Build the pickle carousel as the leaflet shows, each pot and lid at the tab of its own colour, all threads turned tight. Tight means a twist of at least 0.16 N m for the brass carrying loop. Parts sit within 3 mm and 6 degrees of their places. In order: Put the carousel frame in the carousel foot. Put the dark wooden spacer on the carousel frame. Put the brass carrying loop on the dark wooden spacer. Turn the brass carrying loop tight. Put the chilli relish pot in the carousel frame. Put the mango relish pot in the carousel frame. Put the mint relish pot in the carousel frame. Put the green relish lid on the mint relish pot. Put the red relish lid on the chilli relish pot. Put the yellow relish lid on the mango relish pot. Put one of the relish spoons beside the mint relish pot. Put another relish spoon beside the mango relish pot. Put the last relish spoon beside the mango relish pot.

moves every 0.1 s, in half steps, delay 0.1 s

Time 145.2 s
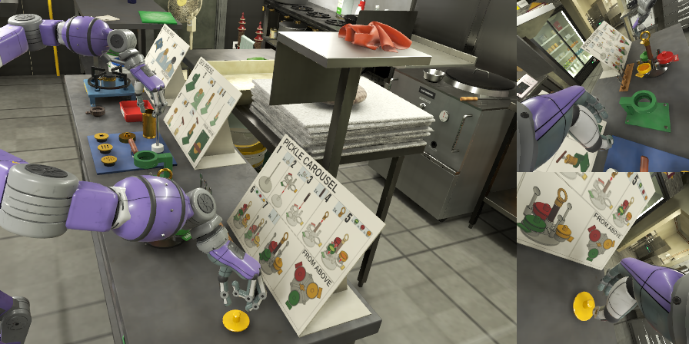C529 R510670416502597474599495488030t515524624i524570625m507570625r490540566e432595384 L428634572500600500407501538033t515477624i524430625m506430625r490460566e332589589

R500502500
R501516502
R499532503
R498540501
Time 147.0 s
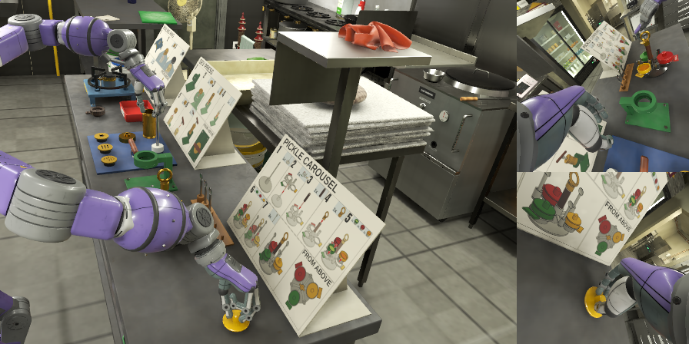C529 R509678416502597474599495488011t515534625i524559626m507560626r490540566e433598386 L428634572500600500407501538033t515477624i524430625m506430625r490460566e332589589

Rt501507497i499498499m499497498r500500497
Ri499499499
Rt500506499i500497500r500500497
Rt500504499m500497499r500500497
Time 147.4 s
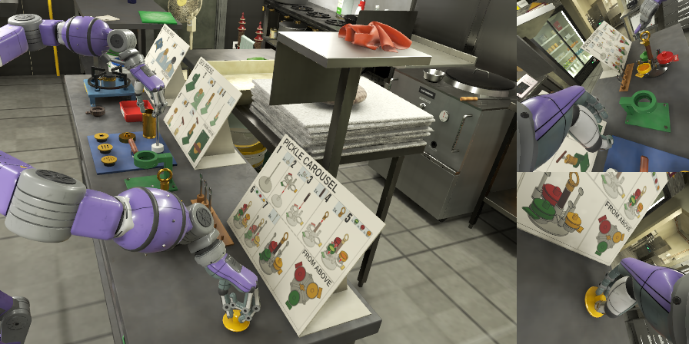C529 R509678416502597474599495488010t515535624i524559625m506560625r490540563e433598386 L428635572500600500407501538033t515477624i524430625m506430625r490460566e332589589

hold
Ri499498499r500501498
R501496502t500505499
R498482507
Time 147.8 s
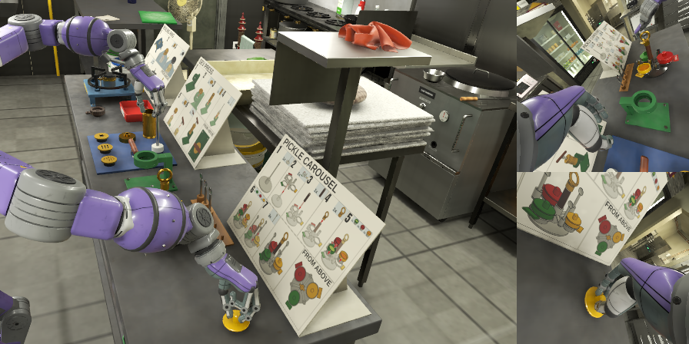C529 R509678416502597474599495488010t515534624i524558626m506560625r490541560e433598386 L428634572500600500407501538033t515477624i524430625m506430625r490460566e332589589

R493468520
R480462550500498500500
R471462581500496500500e514478525
R465462601500496500500e522478541
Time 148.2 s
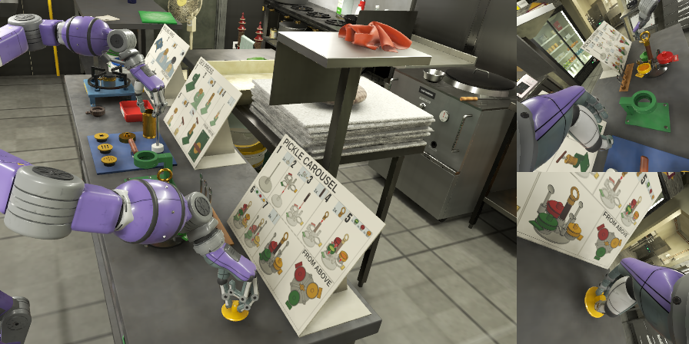C529 R507672424502597474599495489010t515534624i524558625m506560625r490541560e434595388 L428634571500600500408500538033t515477624i524430625m506430625r490460566e332589589

R465462601498496501500t500506498m500497499r500501499e521478545
R465462601t499505498
R466462598501496502500
R464462599501494502500
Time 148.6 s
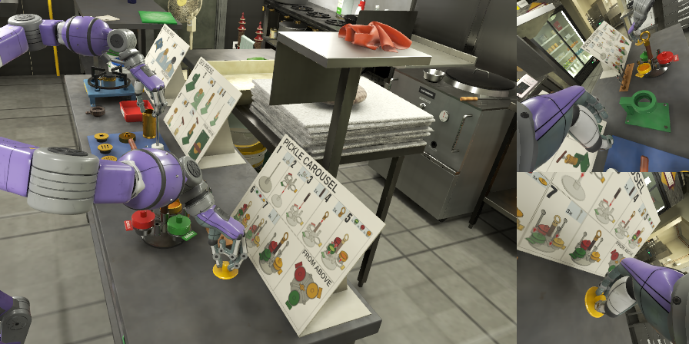C529 R499664445503596474599494492010t515535624i524558625m506560625r490542559e439591399 L428634572500600500407500538033t515477624i524430625m506430625r490460566e332589589

R464462599t500505499
R465464601500496500500
R466464598500496500500
R465462601500496500500e509478576
